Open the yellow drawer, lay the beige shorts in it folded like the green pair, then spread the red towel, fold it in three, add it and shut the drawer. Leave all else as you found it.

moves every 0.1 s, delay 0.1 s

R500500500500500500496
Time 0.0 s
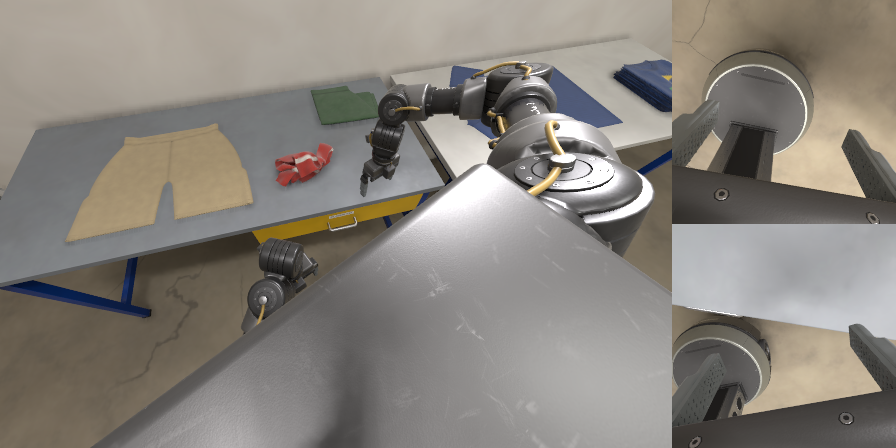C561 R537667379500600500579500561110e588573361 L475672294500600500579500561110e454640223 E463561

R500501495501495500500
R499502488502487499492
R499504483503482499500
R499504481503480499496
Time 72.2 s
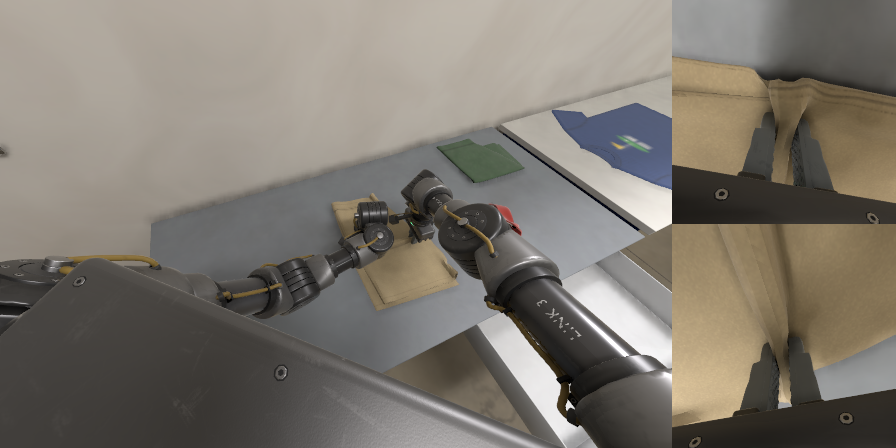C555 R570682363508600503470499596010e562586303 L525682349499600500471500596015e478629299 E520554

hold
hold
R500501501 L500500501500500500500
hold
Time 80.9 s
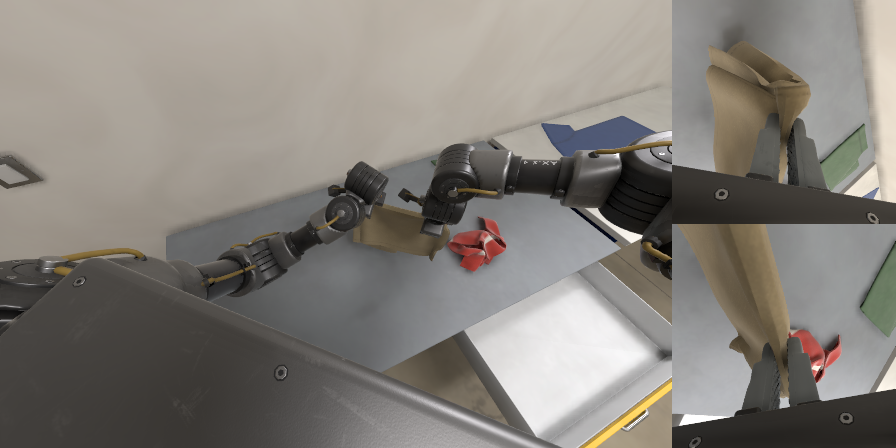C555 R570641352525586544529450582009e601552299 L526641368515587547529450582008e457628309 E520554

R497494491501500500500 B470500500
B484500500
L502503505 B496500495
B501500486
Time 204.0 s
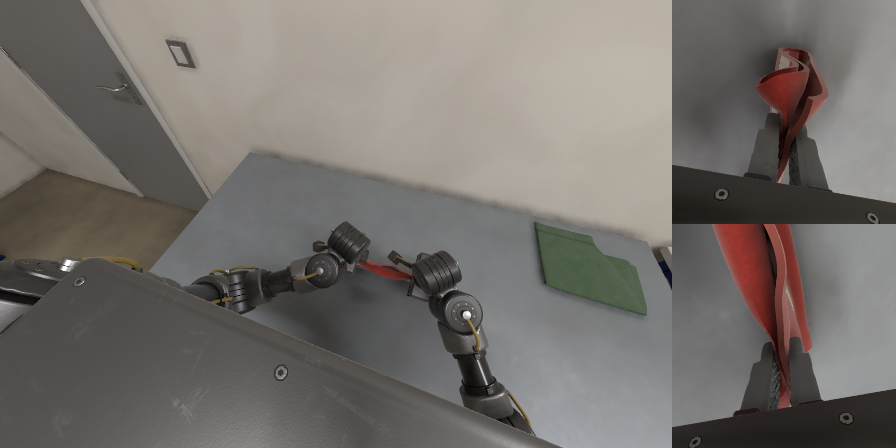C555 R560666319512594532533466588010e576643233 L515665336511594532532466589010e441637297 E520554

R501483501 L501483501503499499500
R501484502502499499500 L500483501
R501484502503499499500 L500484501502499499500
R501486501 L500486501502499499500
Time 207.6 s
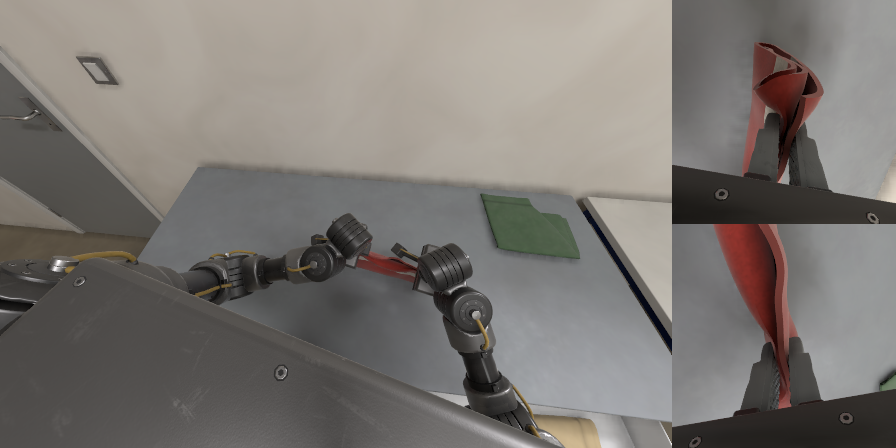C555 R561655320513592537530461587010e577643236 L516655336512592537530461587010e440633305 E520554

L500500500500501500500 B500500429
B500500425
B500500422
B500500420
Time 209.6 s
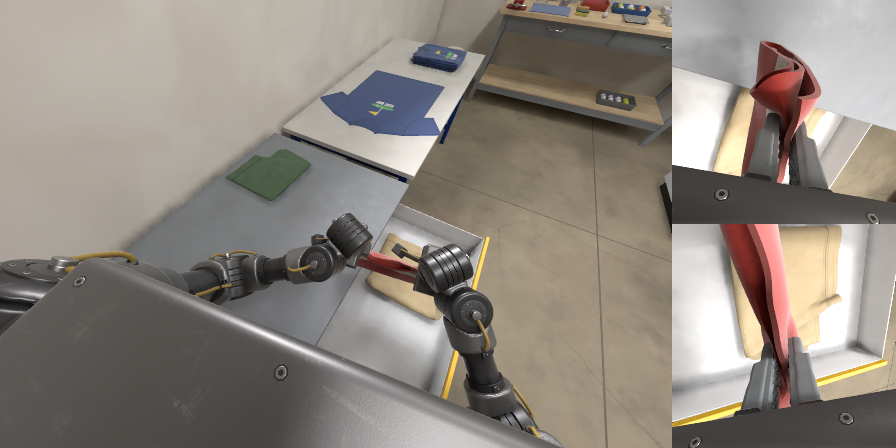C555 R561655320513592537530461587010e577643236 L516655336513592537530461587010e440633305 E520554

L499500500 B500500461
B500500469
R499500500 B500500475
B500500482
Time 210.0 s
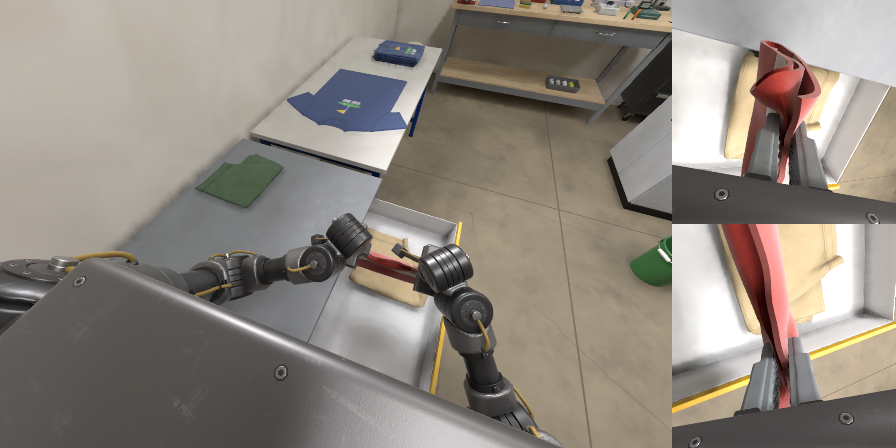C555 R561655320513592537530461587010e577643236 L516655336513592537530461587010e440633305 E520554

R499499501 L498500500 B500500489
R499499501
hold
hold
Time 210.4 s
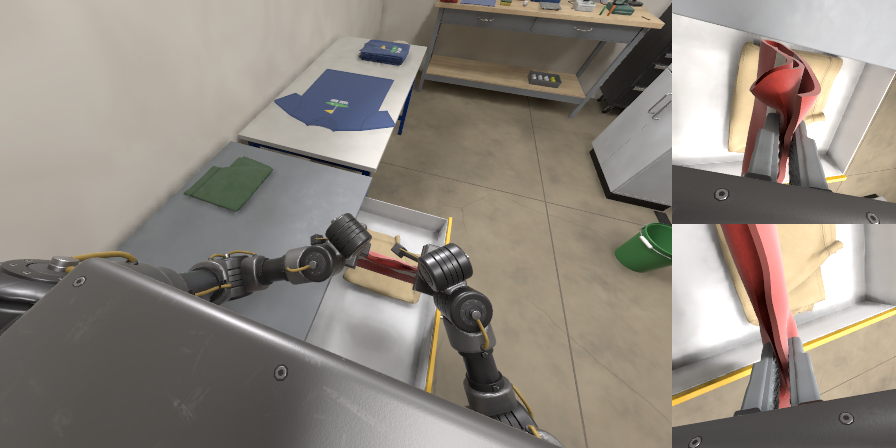C555 R560655320513592537530461587010e577643236 L516655336513592537530461587010e440633305 E520554

hold
hold
hold
R500504497499501500500 L500504497499501500500
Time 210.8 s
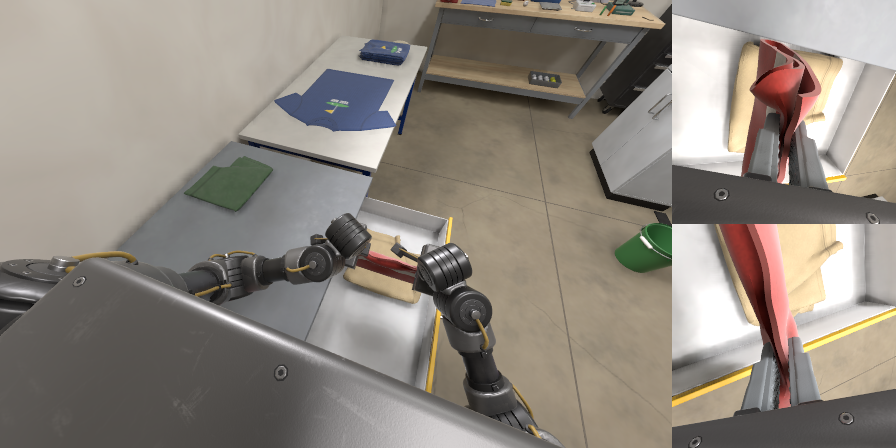C555 R560655320513592537530461587010e577642236 L516655336513592537530461587010e440633305 E520554

R500509495498502499500 L501509495498501501500
R500512493497502499500 L501512493498501501500
R500513494497502499500 L501512493498501501500
R500514494496502499500 L500514493498501501500
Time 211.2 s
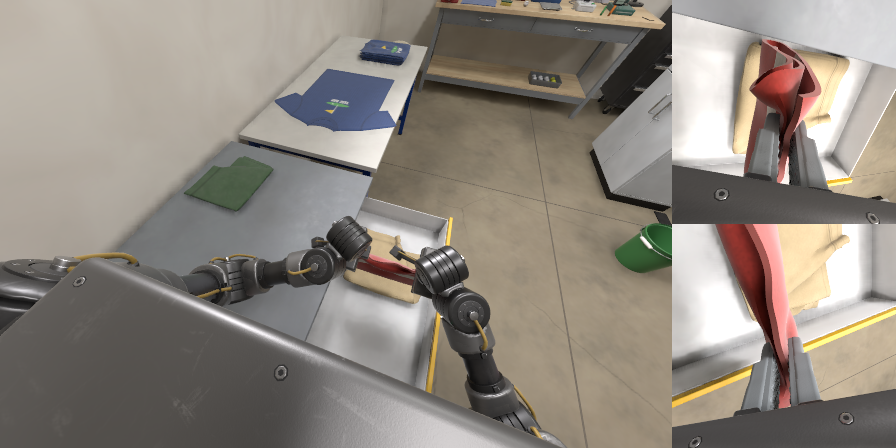C555 R560658318515593535531462587010e579643236 L516658335512593535531463588010e440634303 E520554

R500514494496502499500 L500515494498501501500
R499515494 L500516494498501501500
R499517494497501499500 L499516494498501501500
R499517494497501500500 L499517494498501501500
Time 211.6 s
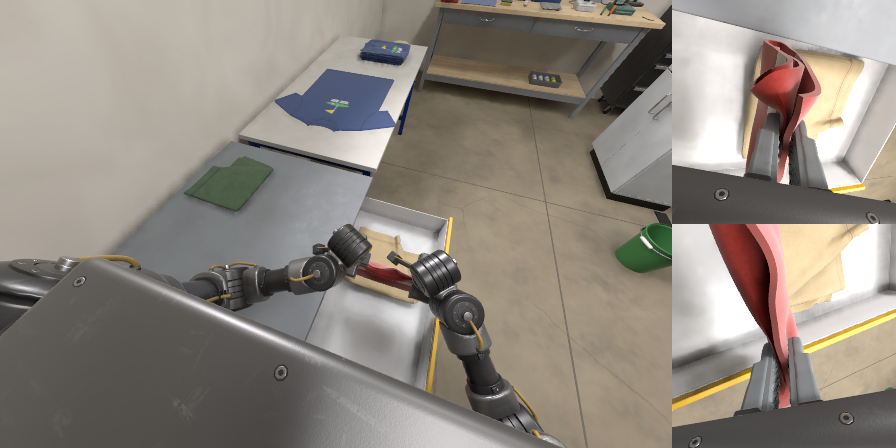C555 R560664316517594530532466588010e580643234 L516664332512594532532466588010e440637298 E520554

R498518495497501501500 L498518495497500501500
R498520495 L498520495
R498521495498500501500 L498521495498500501500
R498522494497500501500 L498522494498501501500
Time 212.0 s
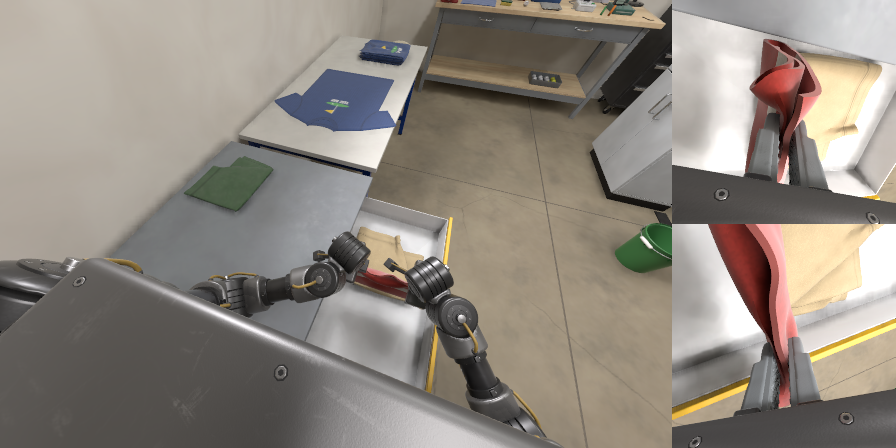C555 R560672314517595527533469589010e581643232 L515672330511595529533470590010e440639293 E520554

R498523494497500501500 L498523494497501501500
R498525495498500501500 L498525495498500501500
R498526495498500501500 L498526495498500501500
R498527495497500501500 L498527495498500501500
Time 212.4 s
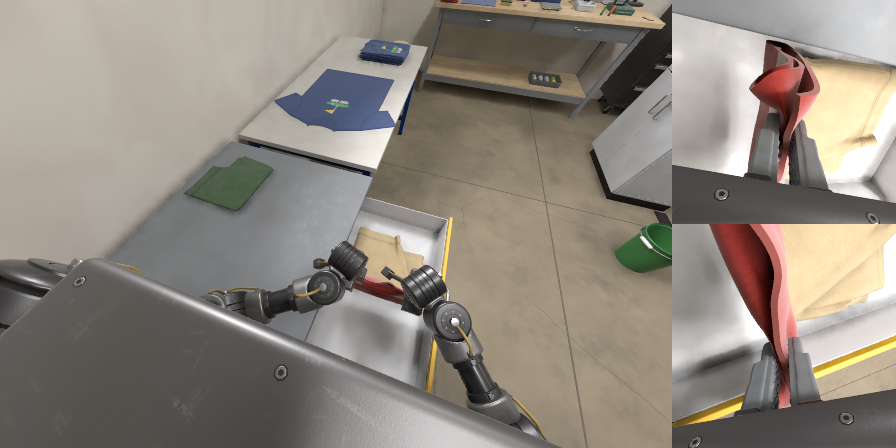C555 R559682312516596523533473590010e581643229 L515682328509596525533473590010e442642285 E520554

R498526495 L498526495498500501500
R499517496499500501500 L499516497
L499506499
L500500500499500500500
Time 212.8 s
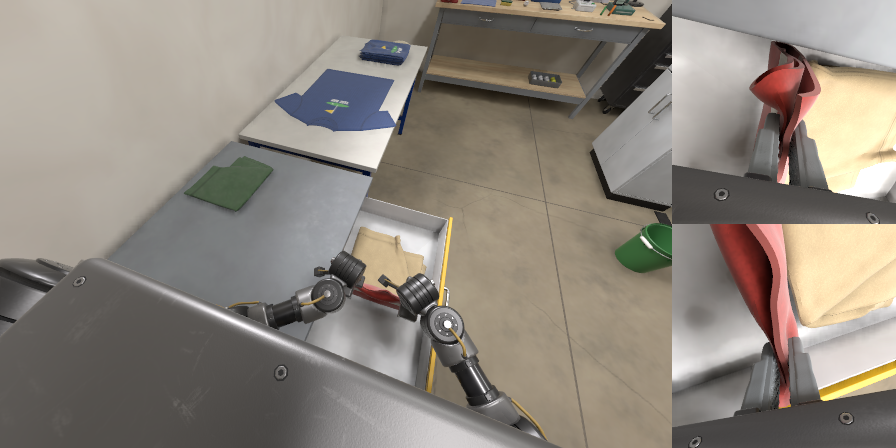C555 R558691310515597521533475591010e582643228 L514691326508597523534475591010e444644277 E520554

hold
hold
hold
hold
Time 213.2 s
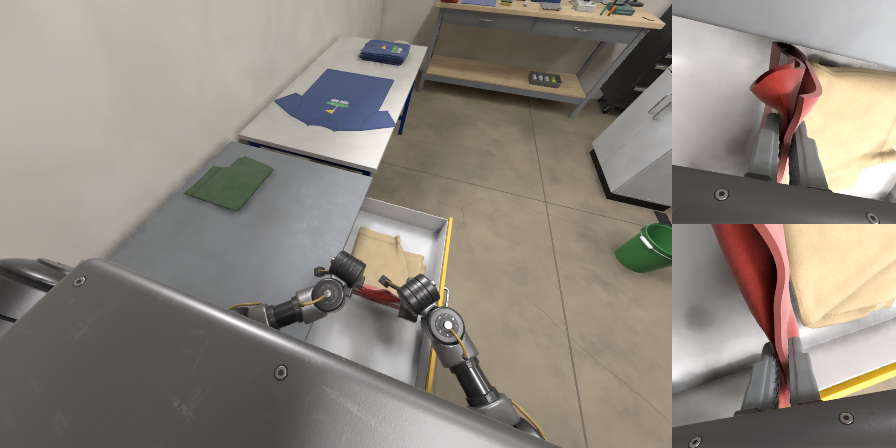C555 R558691310515597521533475591010e582644227 L514692326508597523534476591010e444644276 E520554

hold
hold
hold
hold
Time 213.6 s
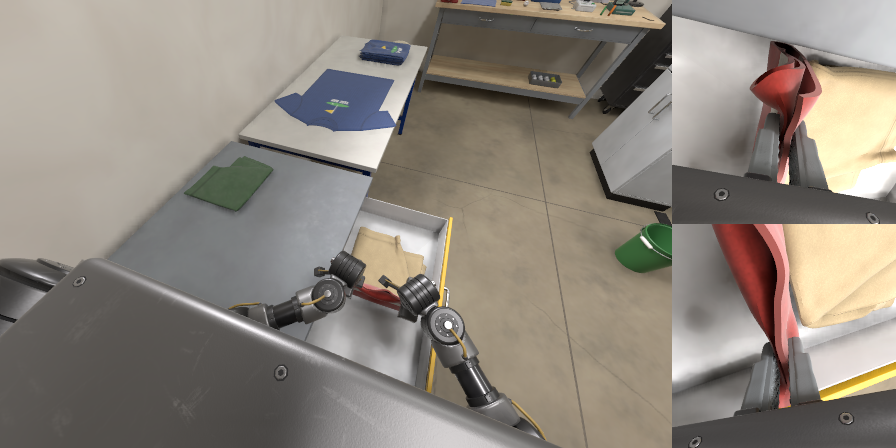C555 R558691310515597521533475591010e582644227 L514692326508597523534476591010e444644276 E520554

hold
hold
R499500500499500500500
R499502499 L499502498
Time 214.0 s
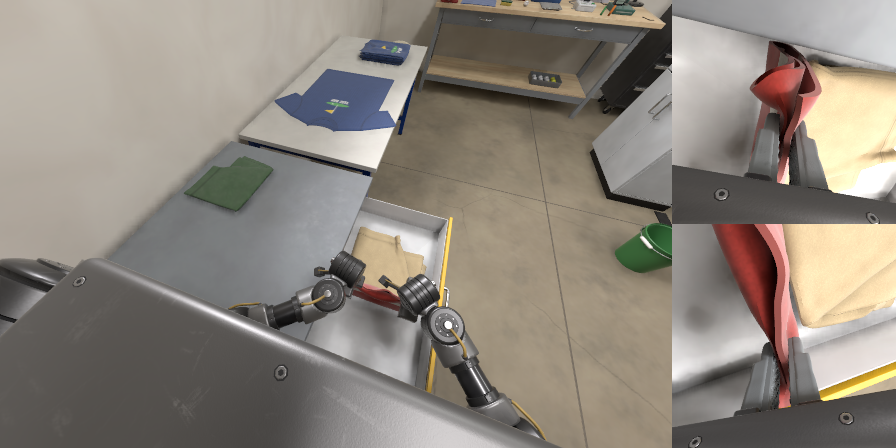C555 R558691310515597521533475591010e582644227 L514692326508597523534476591010e444644276 E520554

R498509496 L498509495
R497515491 L497515491
R496516488 L496516488
R495515486 L495515487
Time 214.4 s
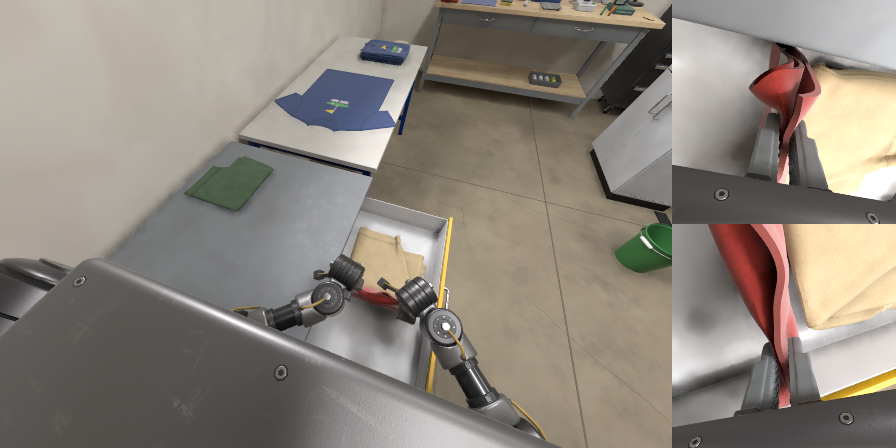C555 R558695308515597520533476591010e583643227 L513695324508597522534476591010e444645274 E520554

R494513485 L494513486
R494511484501500500500 L494511485501500500500
R494510484 L494510483
R494511483501500500500 L493511482501500499500
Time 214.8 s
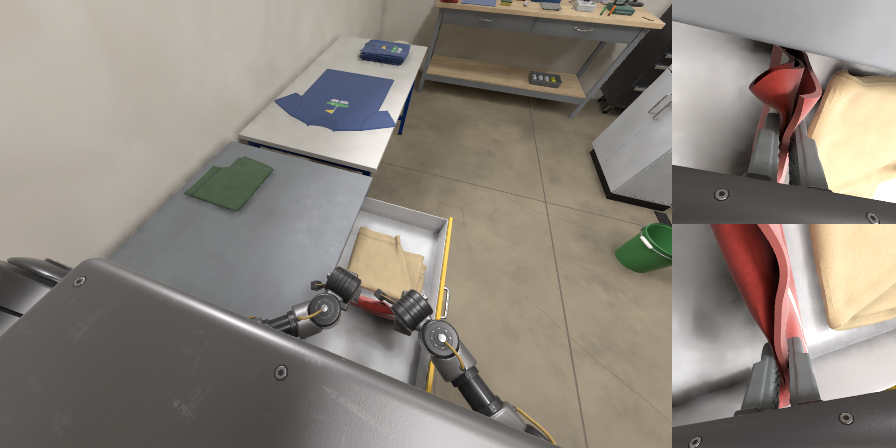C555 R555700302515597521533475591010e587643224 L511701318508597523534475591010e441645269 E520554

R493514482501500500500 L493514481501500499500
R493517482502500499500 L493517482502500499500
R493519483502500499500 L494519483502500499500
R494520485502500500500 L494520484502500499500
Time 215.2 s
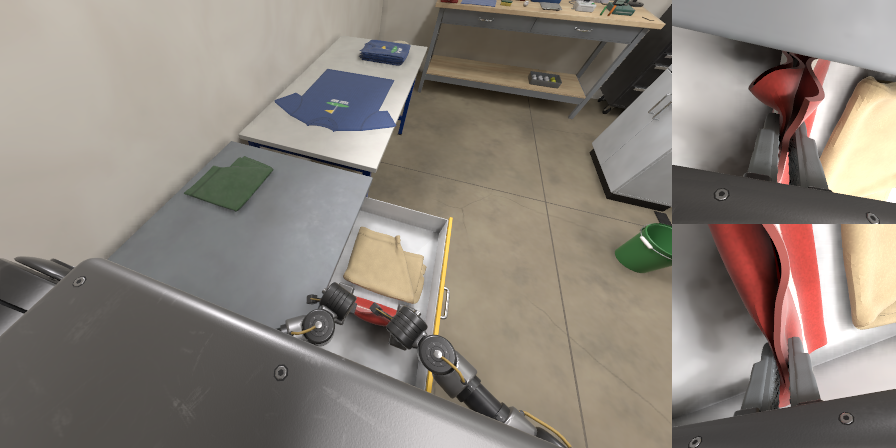C555 R553706295516596523533473590010e594641224 L508706311509596525533473590010e437645264 E520554

R494521485502500500500 L495520485502500499500
R495520486502500500500 L495520486503500499500
R496518488502500499500 L496518489e495499491
R497516490502501499500 L496516491502501499500
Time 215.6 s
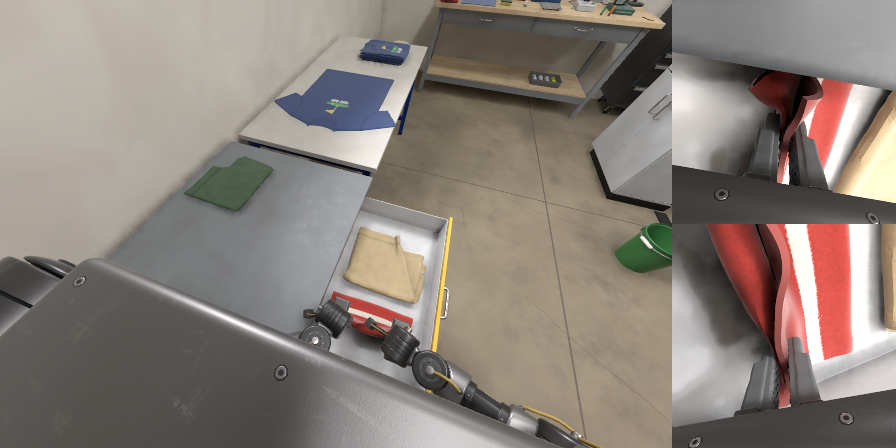C555 R550715289517595527533469589010e598639227 L506715305511595529532469590010e435645256 E520554

R497513493 L497513494
R498510495501500500500 L498510495501500500500
R499507496 L498508496502500500500
R499505498501500500500 L499506497
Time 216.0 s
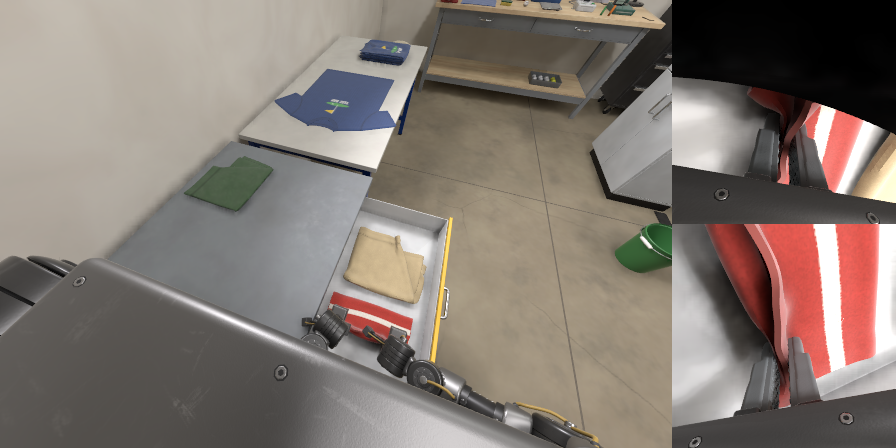C555 R549720285518594528533467589010e598639229 L505720302511595531533467589010e434645254 E520554

hold
R500501500
hold
hold
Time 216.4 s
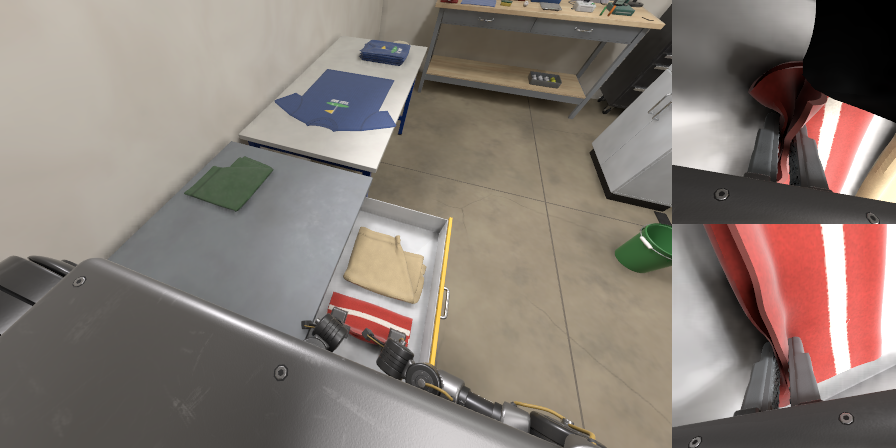C555 R549722285518594529533466588010e598639229 L505722301512594532533466588010e434645254 E520554

R499500499500500500510 L499501499500500500510
R499500498500500500512 L499501498499500500512
R499500498499500500500 L499501497498500501500
R499500497497500501512 L499500497496500501510
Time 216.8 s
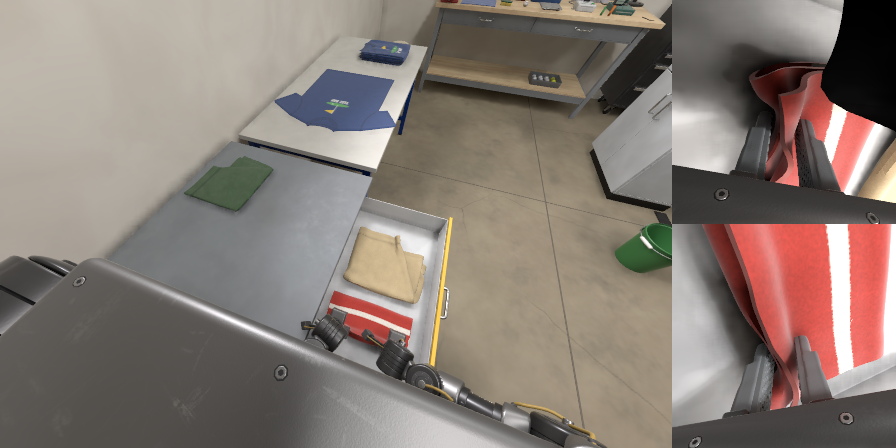C555 R549722284518594529533466588022e598639229 L505722301512594532533466588023e434645253 E520554

R497501495494500502500 L498500496494500502500
R497501494491500503510 L498500494492500503510
R498500494492500503500 L498500494492500503500
R498500494493500503509 L498500494493500503509
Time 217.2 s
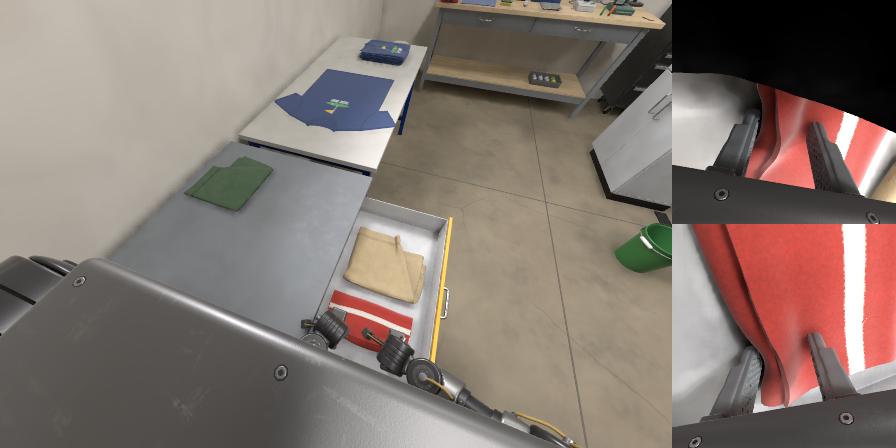C555 R548722282515597520533476591043e595641224 L504722299509597523534475591043e435645252 E520554

R498500494495500502500 L498500494494500502500
R498500494495500502510 L498500494495500502510
R498500495496500501500 L498500494496500502500
R498500495497500501500 L498500495497500501500
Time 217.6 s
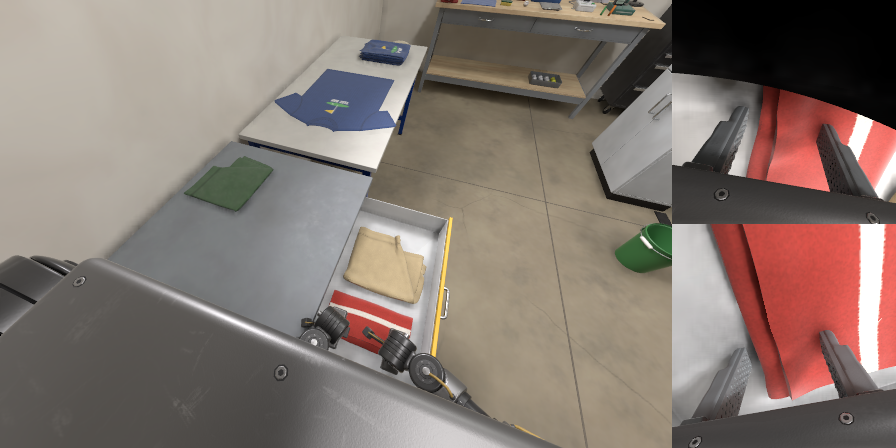C555 R547722280512599513534484593062e590643218 L503722296506599515534484593062e437645251 E520554

R499500497
hold
R500499499 L500499499
R500497500 L500497499
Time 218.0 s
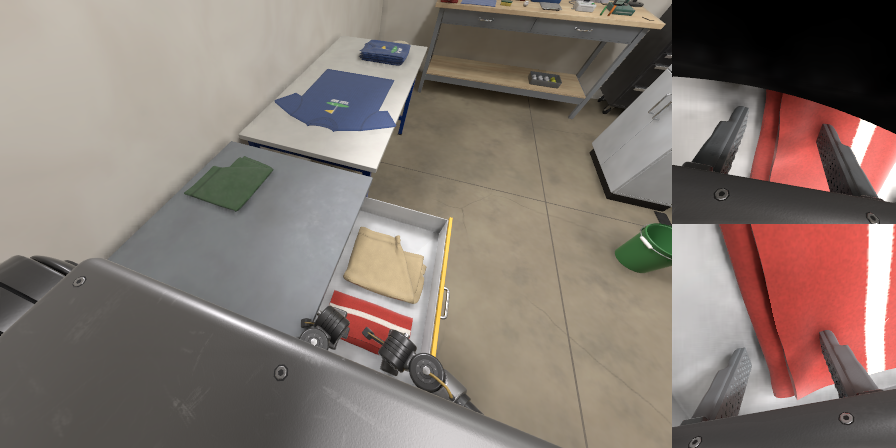C555 R547722279511599511534486593062e588643216 L503722295505599513534486593062e437645250 E520554

R499494500 L500495499
R499492500501500500500 L500492500
R500489499 L499489500501500500500
R501487499 L500486500
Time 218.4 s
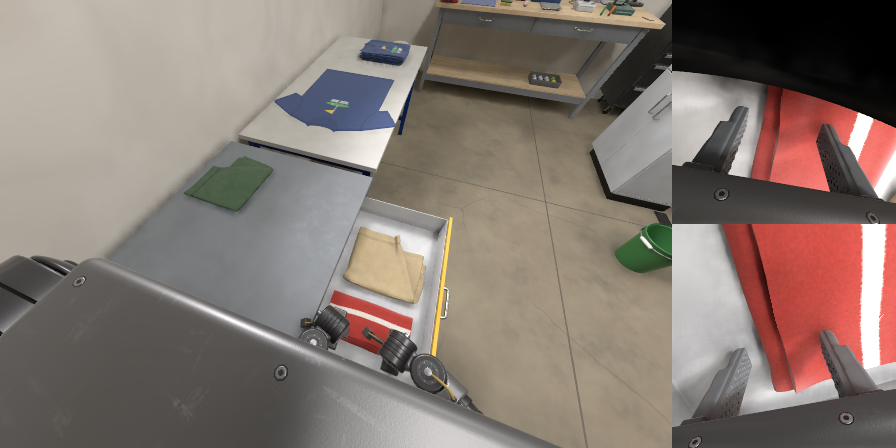C555 R547719279511599512534485593062e588643216 L503719295505599514534486593062e436645251 E520554

R500484499500500499500 L499485499
R499484499 L500484499
R500489500 L500489500
L500496500
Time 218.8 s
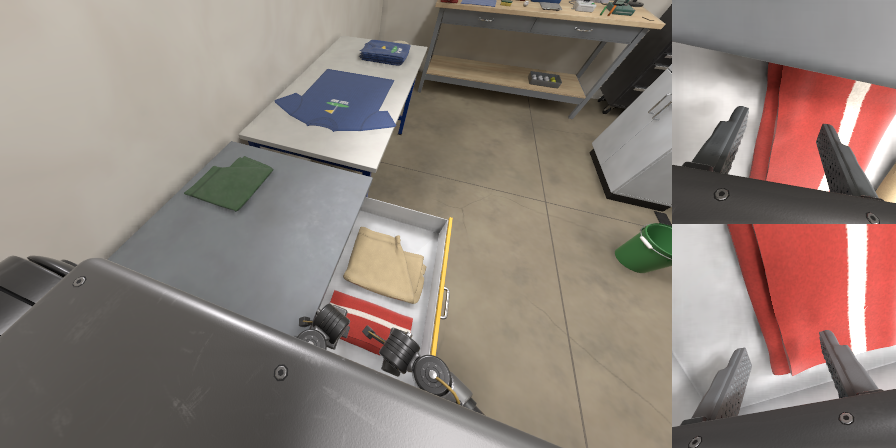C555 R547713278512599512534485593062e589643214 L502713295505599514534485593062e433645255 E520554

hold
hold
R500488500502500501496 L501489501502500499500
R500476501504500501492 L502478501503500499500
R501470502504500501500 L503473502503500499500
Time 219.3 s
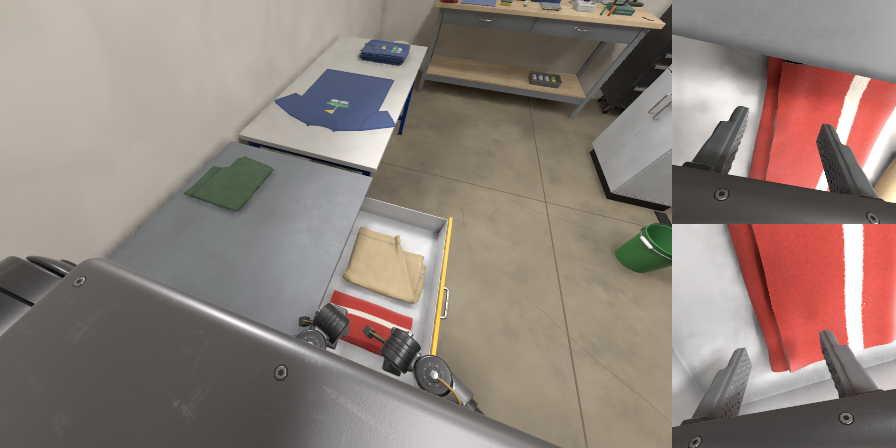C555 R547711278511599513534484593062e589643213 L503711295506599515534484593062e431645257 E520554

R502472504503500501496 L503474502502500499500
R503474504503499501500 L503474503502500499500
R503476504504499501495 L502475503503500499500
R504478505504499501500 L502476504503500499500
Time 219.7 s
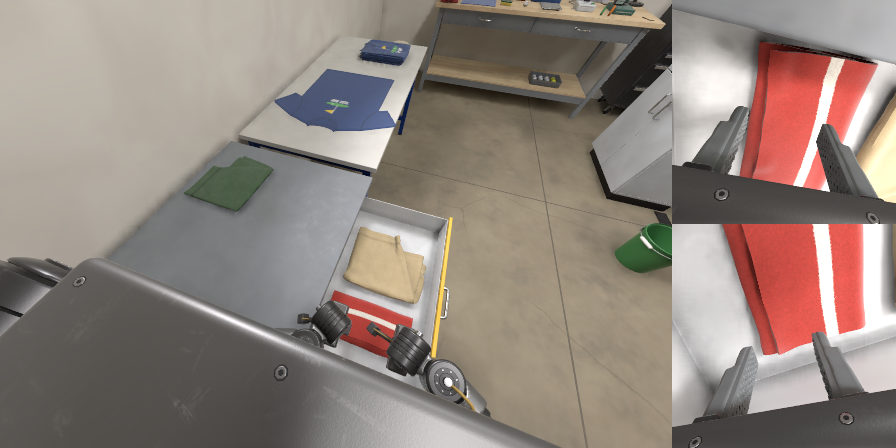C555 R547699279510598518534480592050e591642210 L504700295507598519534479592062e427643274 E520554

R505480505504500501494 L502476505502500499500
R506482506504500500500 L503476505503500499500e500488537
R509483506504500499494 L503476505504500498500e502485538
R513485507504500498500 L502477507505500498500e504484537
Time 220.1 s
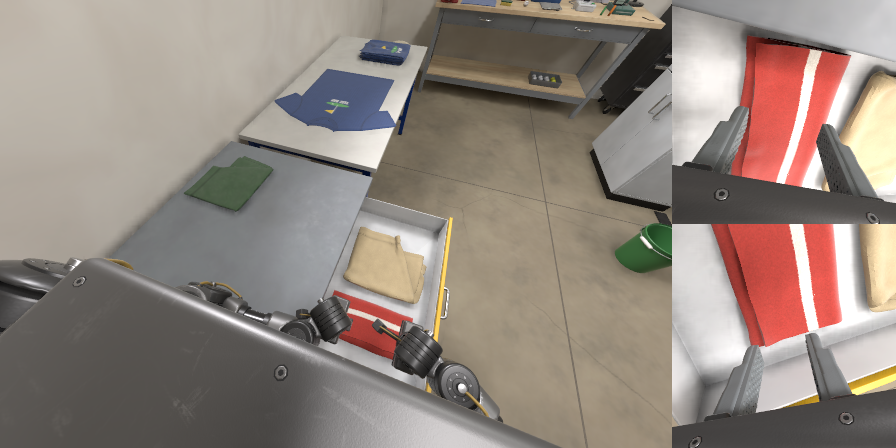C555 R549691282508597524534475591039e593642208 L505690297509597524533475591062e427638292 E520554

R517485508505500498494 L503478508504500498500e506484532
R520486510505500498500 L503479509504500499500e506485529
R523487510505500498494 L503478511505500499500e507485527
R526489511504500498500 L503478512505500498500e506485524
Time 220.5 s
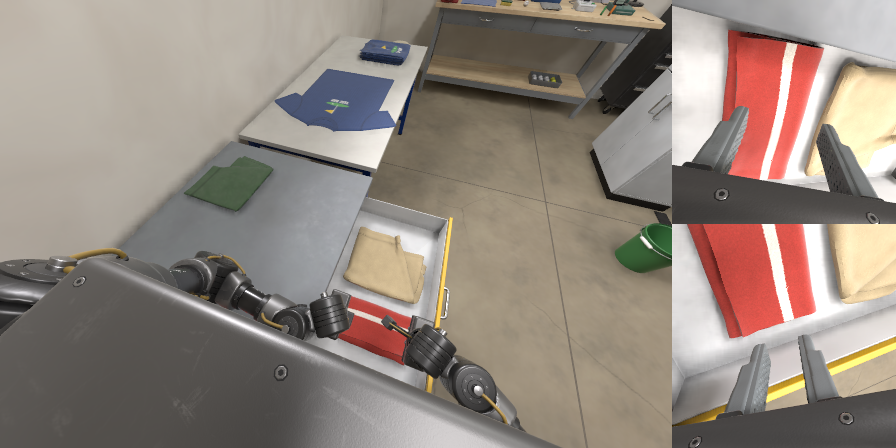C555 R556684285511595530533468589027e598640208 L505681300511595530533468589062e429631306 E520554

R528490511504500498494 L504479512505500498500
R530491512505500498500 L504479512505500498500
R529493512505500498500 L504481512504500499500
R521496508 L503488508502500499500
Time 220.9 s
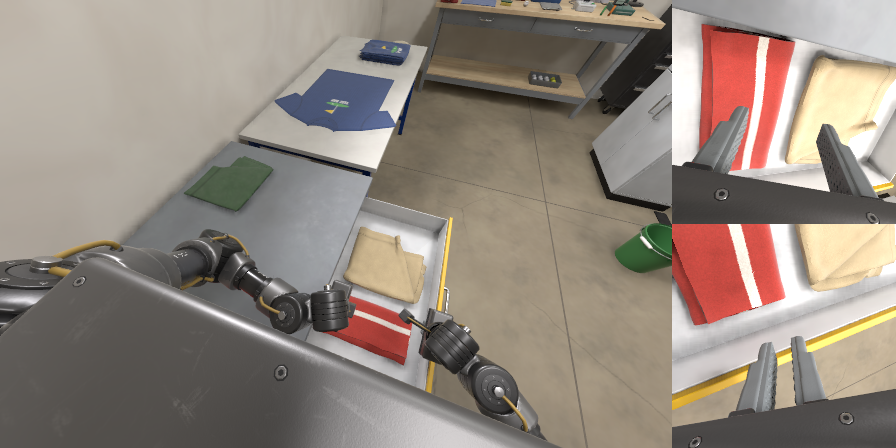C555 R567680290513592536532462587015e601638205 L507672305514592538532460586062e432625317 E520554

L501496503
hold
hold
hold
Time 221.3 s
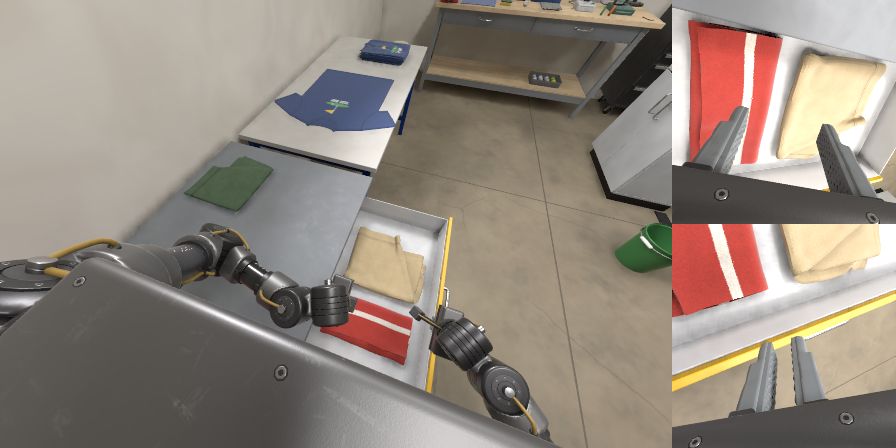C555 R572679292514591538531459586015e601638203 L507669308515591539531458585062e432623319 E520554

hold
hold
L501500500
hold
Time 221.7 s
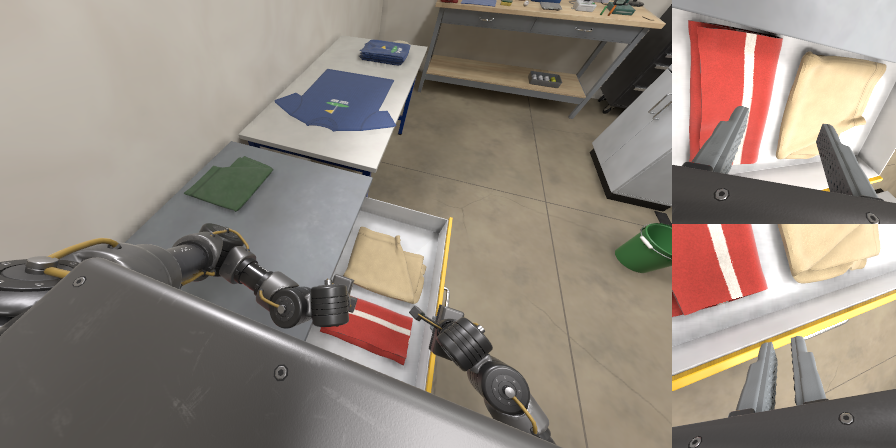C555 R572679292514591538531459586015e601638203 L507669308515591539531458585062e432623318 E520554

hold
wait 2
R501500499 B500500501
R501500499500501500500 L499500500 B500500503
R501500499 L498500500 B500500505
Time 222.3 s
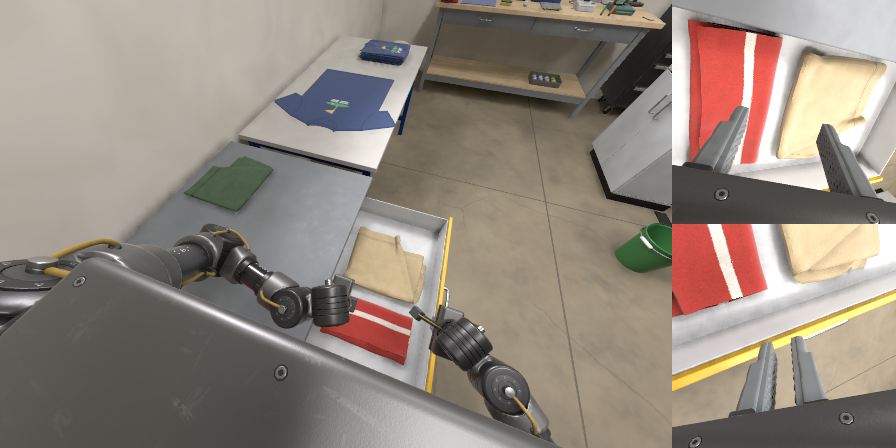C555 R572679292514591538531459586015e601638203 L508669308515591539531458585062e432623318 E520554

R501500499 L497500500501499500500 B500500507
R502500497500501500500 L497500500 B500500509
R503500496 L497500500500499500500 B500500510
R503500496500502500500 B500500511
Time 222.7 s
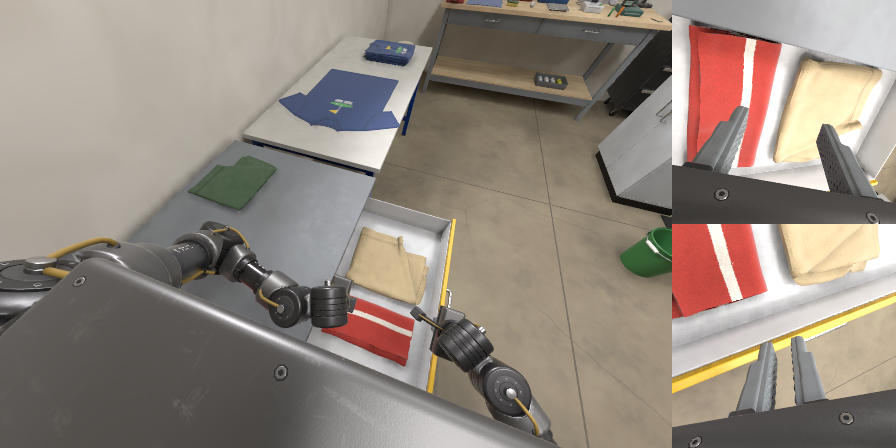C555 R573679291515591538532459585015e602638203 L507669308514590540530457585062e432622319 E520554

R504500495 L498500500 B500500513
R505499494500502500500 L498500500500499500500 B500500514
R506500493500503500500 L497500500 B500500516
R507500493500503500500 B500500517
